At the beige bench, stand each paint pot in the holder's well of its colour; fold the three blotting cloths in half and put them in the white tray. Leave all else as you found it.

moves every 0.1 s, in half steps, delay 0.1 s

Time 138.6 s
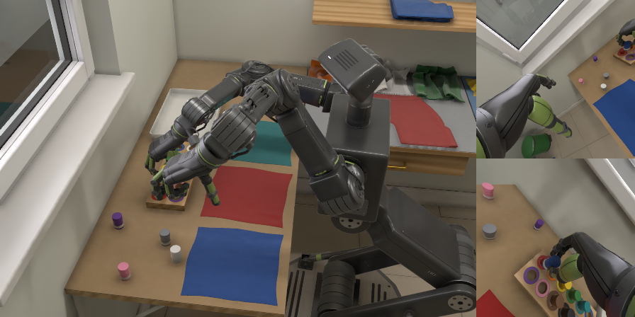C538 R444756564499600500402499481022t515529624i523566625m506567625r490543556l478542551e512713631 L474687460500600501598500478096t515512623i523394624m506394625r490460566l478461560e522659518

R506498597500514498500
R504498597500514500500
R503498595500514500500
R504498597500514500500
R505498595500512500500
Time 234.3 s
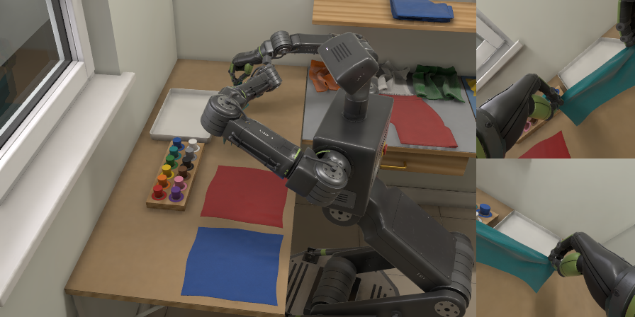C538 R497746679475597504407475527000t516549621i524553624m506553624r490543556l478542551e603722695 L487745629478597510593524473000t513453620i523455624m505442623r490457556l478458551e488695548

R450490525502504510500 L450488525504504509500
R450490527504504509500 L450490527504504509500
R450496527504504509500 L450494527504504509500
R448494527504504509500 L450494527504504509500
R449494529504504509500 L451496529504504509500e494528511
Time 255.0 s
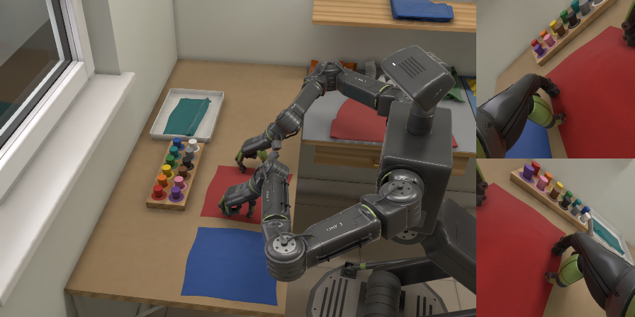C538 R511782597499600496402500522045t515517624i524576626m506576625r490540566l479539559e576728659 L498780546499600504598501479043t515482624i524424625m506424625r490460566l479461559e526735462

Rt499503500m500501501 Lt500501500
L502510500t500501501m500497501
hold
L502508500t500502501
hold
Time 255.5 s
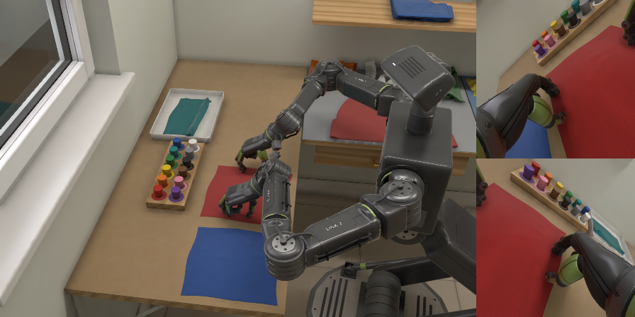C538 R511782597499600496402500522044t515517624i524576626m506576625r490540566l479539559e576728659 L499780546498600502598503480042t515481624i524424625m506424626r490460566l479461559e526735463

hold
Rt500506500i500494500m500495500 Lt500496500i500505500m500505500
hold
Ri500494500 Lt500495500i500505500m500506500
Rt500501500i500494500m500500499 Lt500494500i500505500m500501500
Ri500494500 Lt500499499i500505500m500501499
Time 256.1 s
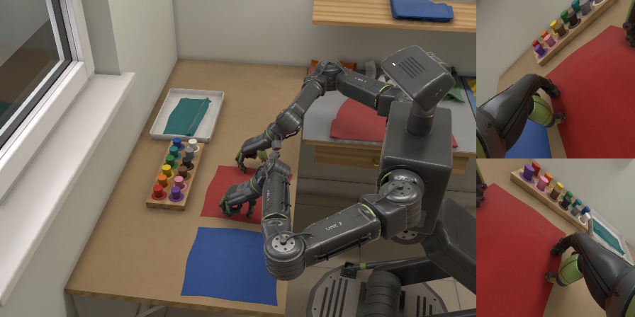C538 R511782597499600496402500521040t515517625i524569626m506575625r490540566l479539559e576728659 L498780546498600502598502480038t515481625i524430625m506425626r490460566l479461559e526735463

Ri500494500 Li500505500
Ri500494500 Lt500499500i500505500
Ri500494500m500501501 Lt501500500i500505500m500501500
Ri500493500 Li500505500m500500501
Rt500503499i499496499 L502510498i500505500
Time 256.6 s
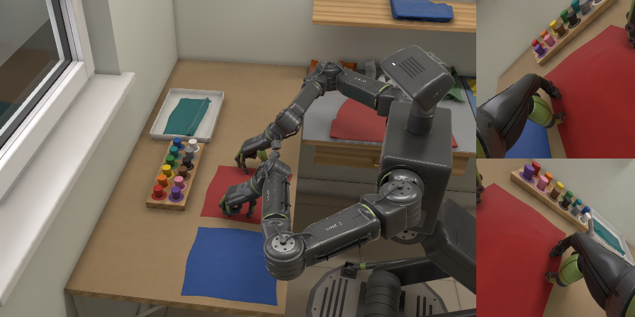C538 R510782597499600496402500522038t515517625i524563626m506576625r490540566l479539559e576728659 L499780546498600502598502480035t515481624i524438625m506425625r490460566l479461559e526735463

Rt501514498i498492497m500495499r500500499l500500499 Li500505500
R504510499t502525494i497486495m500489497r500500497l500500497 Li500506500m500499500
Rt502531491i497484494m500486496l501500497 L502508500i500506500
Ri499490496m500489497r500500497 Lt500498500i499503499m500501500
R500506502t501516495i499492498m500492499r500500497l501501498 L504510499t500487498i498507497m500506499r500500499l500500499
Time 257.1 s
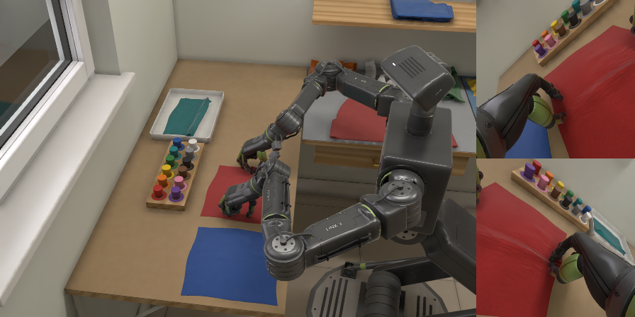C538 R511783597499600496402500521005t516537620i522551623m506563622r490540563l479539556e576728659 L498780546498600503598503480033t515482624i524443626m506425625r490460566l479461559e526735463

R502506502m500495499l500500498 Lt501476495i497512495m500511497r500500497l500500497
R500508500t502516495i498489497m500495499r500500497l500500498 Lt503470492i497513495m499514496
R500510500t503517494i497487496m499495499l500500498 Lt503473492i498510496m499511497r500500497l501500497
Rt503518493i497486495m499495499r500501497l500501498 Lt501484495i499507498m500508498r500500497
Rt504520493i497486495m500494499l500501498 L498506498t502486495i499509497m500506499r500500497l501499498
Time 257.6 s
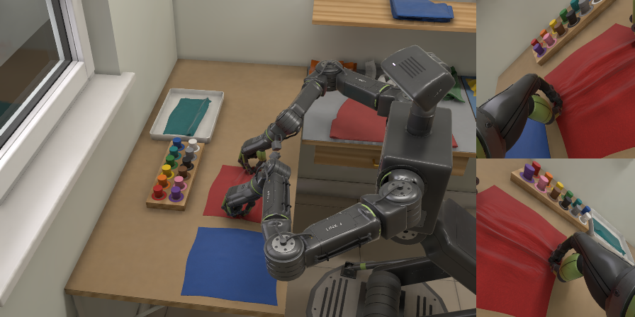C538 R511782597499600496402499521000t513539621i521549625m506557621r490540559l479540553e576728659 L499781546498600502598502479001t516462620i522453622m506439622r490460562l479460556e526735463

Rt506520492i499485494 Lt502484494i498510497m500505499r500500497l500500498
Rt506521492i497485493m500494498r499501499l500501499 L500508502t502483493i496510496m500505499l500500498
Rt505521491m499493497l500501499 Lt503482493m500505499r500499497l500500498
R502510502i496487494r500501499 Lt504484494m500504500l500499498
Rt505522491r500501499 Lt504483493m500506499
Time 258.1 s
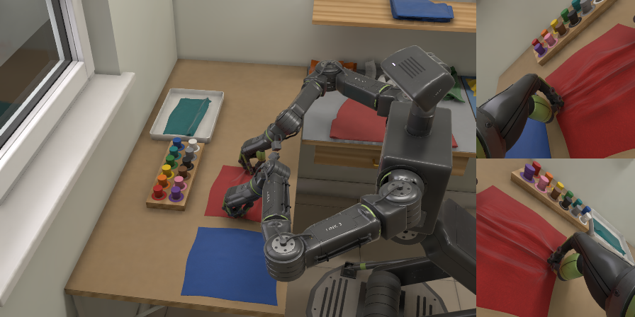C538 R510782597499600496402500521000t513541622i524545624m505556622r490542557l478542551e576728659 L498781545498600502598503480000t513458621i524457623m506445621r490459557l479459552e526735462

Lt504482493r500499499l500499499
Rm500492497r500501499 L504510501l500499499
Lm499506498r499499499
Lt504481492m499507498r499499499
Lr500498499
Rt505522490 L502508502
hold
L502510502
R503508504
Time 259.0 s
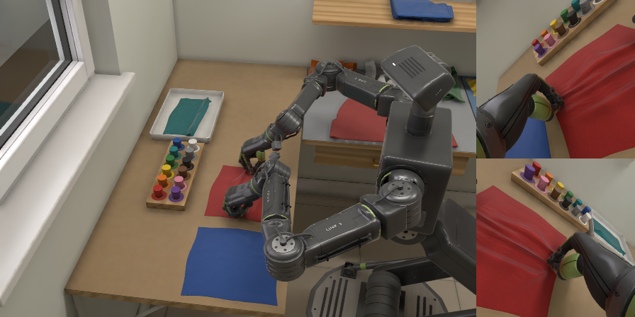C538 R511782597499600496402500521000t513541622i524545624m506556623r490543556l478542551e576728659 L498781545498600502598503480000t513457621i524457623m505445622r490457556l478458551e526735463

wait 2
L502508500
R502506502 L502506500
R502500502 L502500500
R502494502 L502494500
R500488502502500500500m500491496 L502488500500500498500m500508497
R502482502 L502480500502500498500
R502476502 L502476500502500498500
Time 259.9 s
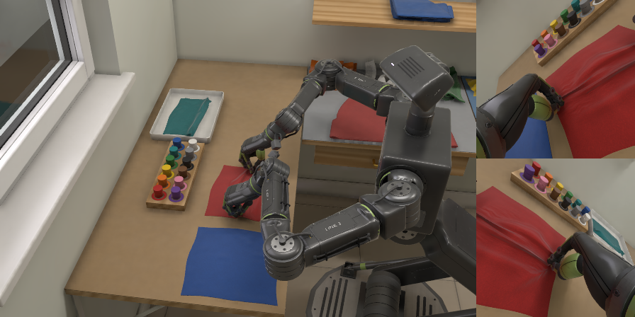C538 R511780597500600497402500521000t513542622i524545624m507555623r490543556l478542551e576727659 L498779546499600502598501479000t514456621i524457623m505445623r490457556l478458551e526734463

R502474502 L502474500
R502474500 L502472500500500498500
R502472500 L502472500
R502470500500500502500 L500470500502500500500
R502466502501500504500 L500466500502500502500
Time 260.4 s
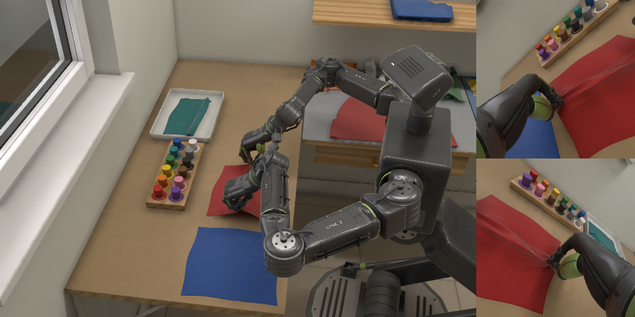C538 R511773597499600497402500521000t513542622i524545624m507555623r490543556l478542551e576723659 L498772546501600503598500480000t514456621i524457623m505445623r490457556l478458551e526731463

R502462502501500504500 L502462498501500504500
R502460500501500504500 L502460500501500506500
R502460500501500506500 L502458500501500506500
R504458499501500506500 L502458500e498476500
R504458501501500506500 L502458500501500504500
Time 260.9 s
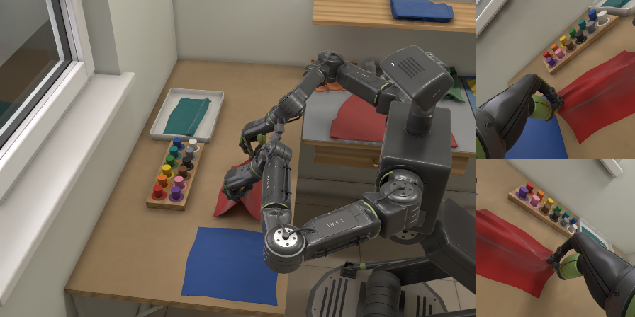C538 R511763597494600498402495521000t513542622i524545624m507555623r490543556l478542551e577719659 L498762546497600504598504480000t514456621i524457623m505445623r490457556l478458551e526726462

R502458502501500506500 L502460502501500506500
R503460504501500504500 L505460503499502506500
R504462509501500504500 L506462509499500506500
R508470519501500506500 L510470516501500506500
R510474527501500506500 L514474526501500506500
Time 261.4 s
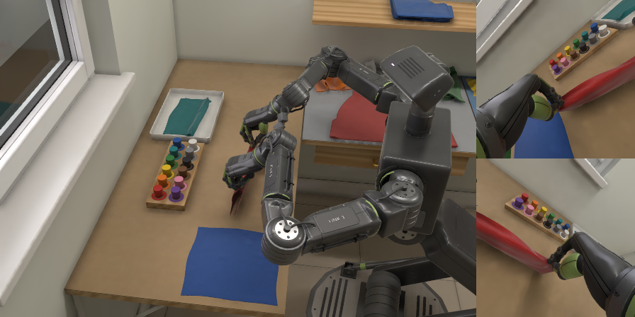C538 R511753599490599499403490521000t513542622i524545624m507555623r490543556l478542551e579715661 L499752548492600505597509479000t514456621i524457623m505445623r490457556l478458551e525722465

R512482536501500504500 L518482537501500504500
R516486546501498504500 L520486545501500504500
R517490552501500504500 L522490548501500504500
R515492554501500506500 L525490552501500506500e485488556
R515492554 L525492552e487486558
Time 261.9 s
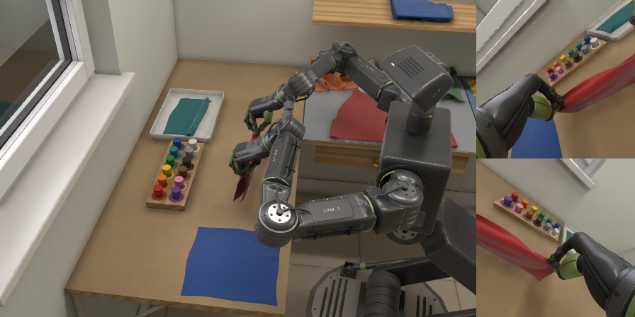C538 R514750611485599500403486521000t513542622i524545624m507555623r490543556l478542551e590715669 L504749560487599506597514480000t514456621i524457623m505445623r490457556l478458551e521719477

R517492554501500504500 L525492552501500504500e489488557
R517492554501500504500 L525494552501500504500e492490559
R515490554501500506500 L525492552501500506500
R515490554 L523492550501500506500
R517492552501500504500 L523492550501500504500e501474555
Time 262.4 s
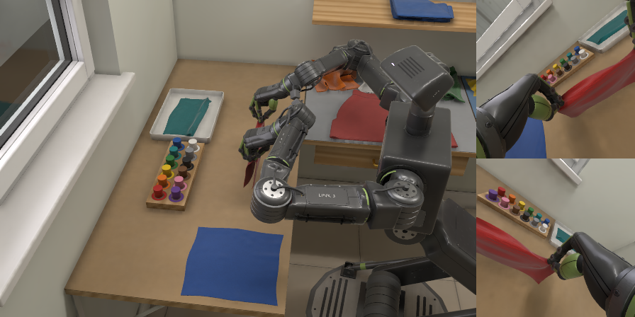C538 R518748624482598501404482521000t513542622i524545624m507555623r490543556l478542551e601717674 L510747573484598507596517480000t514456621i524457623m505445623r490457556l478458551e519717490

R517492552503500504500 L525492550501500504500e505464554
R517490552503500505500 L525490550501500504500e507468554
R514490550 L524492548501500504500e511468555
R514492546501500504500 L521494545501500504500e512470549
R510492541501500504500 L518494537501502504500e513476542
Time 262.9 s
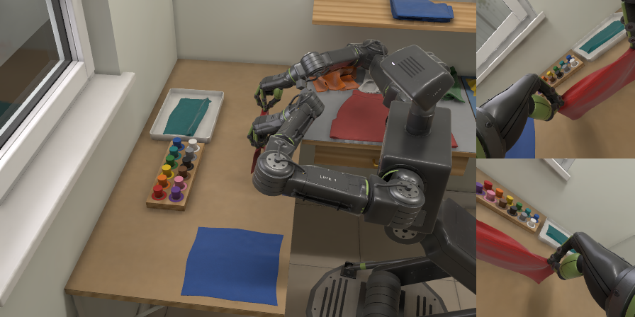C538 R522747640478598502405478520000t513542622i524545624m507555623r490543556l478542551e618719679 L516746588480598507596521480000t514456621i524457623m505445623r490457556l478458551e522707508

R509494533 L514494530
R508496521500500502500 L510496518502500502500
R504494511 L506496511t504483492
L505496503500500502500
R502496500
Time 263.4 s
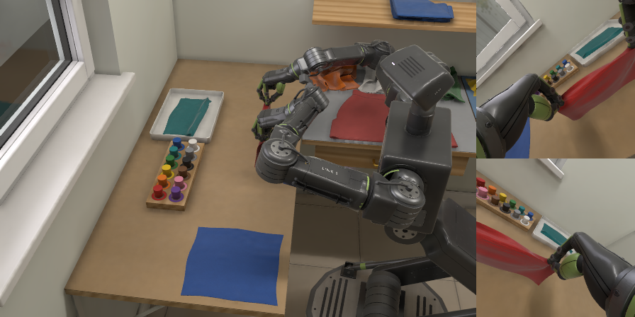C538 R524746646476597502405476520000t513542622i524545624m507555623r490543556l478542551e623720679 L519745594478597508595523480000t514456621i524457623m505445623r490457556l478458551e523706514

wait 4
R500498498 L501498496
hold
hold
R502496498
hold
hold
hold
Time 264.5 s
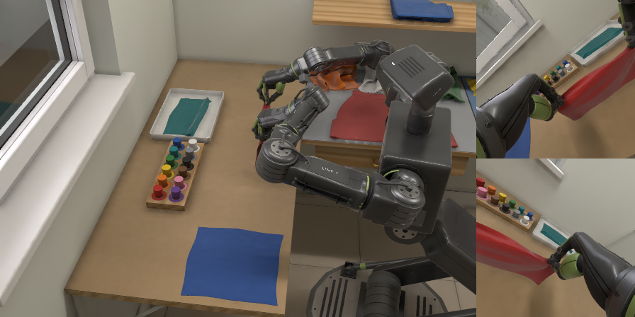C538 R524746645476597502405476520000t513542622i524545624m507555623r490543556l478542551e623720679 L519745593478597508595523480000t514456621i524457623m505445623r490457556l478458551e523706514

hold
B507499498
B519498494
L496502499 B533496490
B543495486
B551494484
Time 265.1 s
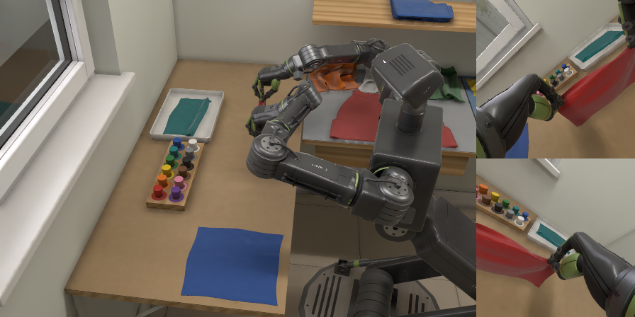C538 R516746653476597503406476523000t513542622i524545624m507555623r490543556l478542551e615720684 L509745601478597509594524477000t514456621i524457623m505445623r490457556l478458551e511706521

R498500498 B555494483
B555494483
B548494484
B539495487
B527497492
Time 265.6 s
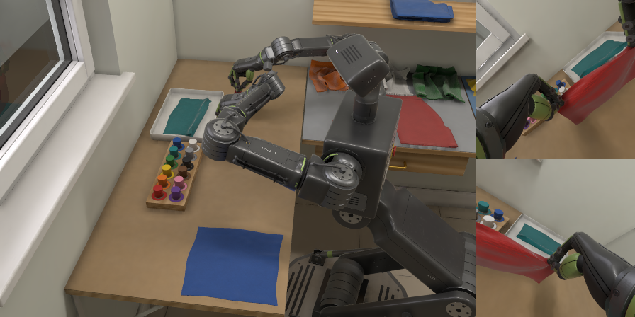C538 R496746671477597504407477528000t513542622i524545624m507555623r490543556l478542551e599720695 L487746619479597510593523471000t514455621i524457623m505445623r490457556l478458551e485706539

B514499496
hold
hold
hold
hold
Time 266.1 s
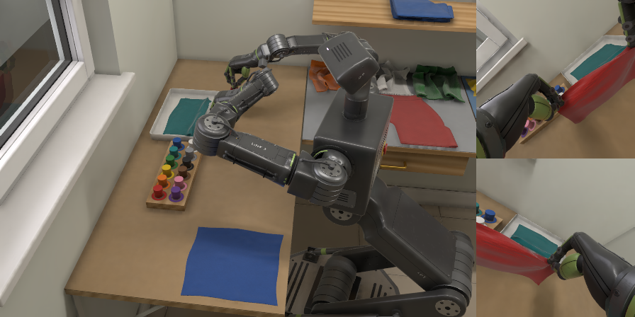C538 R496745672476597504407476529000t513542622i524545624m507555623r490543556l478542551e597720697 L486745621478597510593524471000t514455621i524457623m505445623r490457556l478458551e482706541

hold
hold
hold
hold
hold
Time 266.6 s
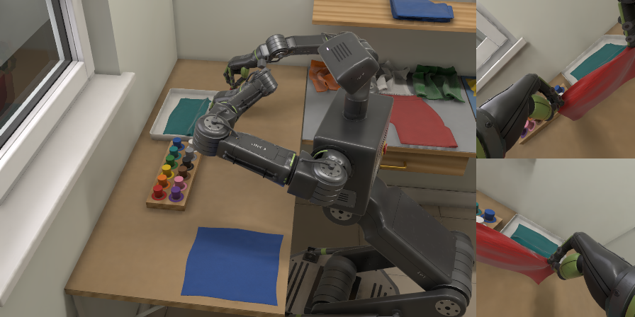C538 R495746672477597504407476529000t513542622i524545624m507555623r490543556l478542551e596720697 L485745621479597510593523471000t514455621i524457623m505445623r490457556l478458551e482706541

hold
R500498498
hold
hold
hold
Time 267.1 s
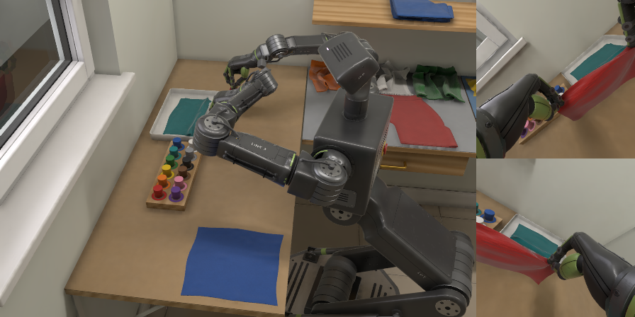C538 R495746672477597504407476529000t513542622i524545624m507555623r490543556l478542551e596720697 L485745621479597510593523471000t514455621i524457623m505445623r490457556l478458551e482706541

hold
hold
hold
hold
hold
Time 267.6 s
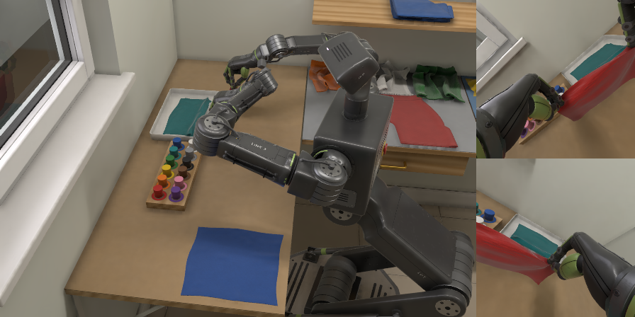C538 R495746672477597504407476529000t513542622i524545624m507555623r490543556l478542551e596720697 L485745621479597510593523471000t514455621i524457623m505445623r490457556l478458551e482706541

hold
hold
hold
hold
hold
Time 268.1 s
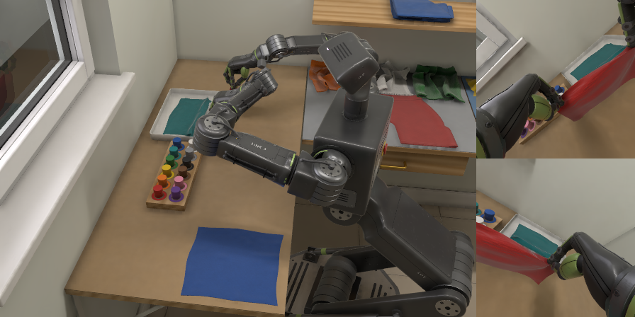C538 R495746672477597504407476529000t513542622i524545624m507555623r490543556l478542551e596720697 L485745621479597510593523471000t514455621i524457623m505445623r490457556l478458551e482706541

hold
hold
hold
R498496500 L498498500
R495496505500500502500 L495496505500500502500
R492496510501500504500 L490496512501500504500
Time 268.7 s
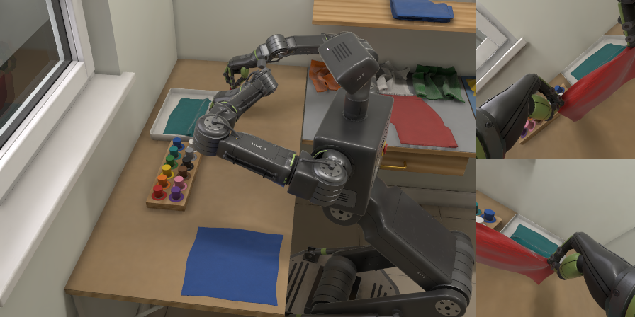C538 R494746673477597504407476529000t513542622i524545624m507555623r490543556l478542551e596720697 L485745621479597510593523471000t514455621i524457623m505445623r490457556l478458551e482706541

R487494517503502505500 L486494519503500505500
R480492522504502507500 L481492524504502507500
R475492528502502508500 L474492530504502507500
R470492533502502510500 L467492536504502509500
R465492536504502509500 L463492538504502511500
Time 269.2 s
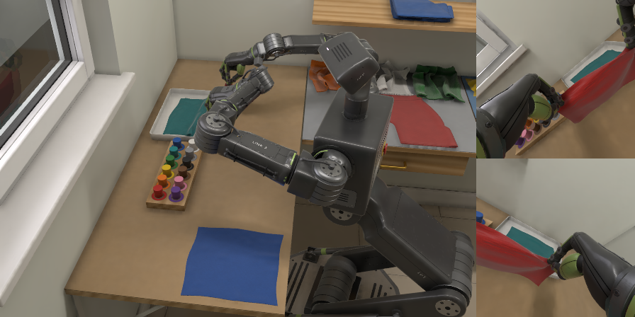C538 R489745679471596506409471530000t513542622i524545624m507555623r490543556l478542551e595721697 L479744628473596512591529471000t514455621i524457623m505445623r490457556l478458551e483706545

R460492535504502509500 L461492537504502509500
R458492533504502509500 L458494535504502509500e508500517
R456494532504502509500 L456496534504502509500e507500515
R453496530504502509500 L454496532504504509500e505506515
R453498530502504510500 L451498531504504507500e502512512
